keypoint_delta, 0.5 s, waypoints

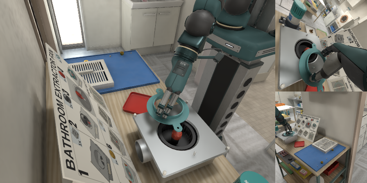R 116 364 389, -11 99 6, -46 0 -89, 87, tips 15 -4 124, 21 98 125, 4 98 125. Base. Camera 496, 3 64 77, 100 -5 0

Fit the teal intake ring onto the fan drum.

R526502437483502486512500505t501515501i499490502m501496500 B500500500
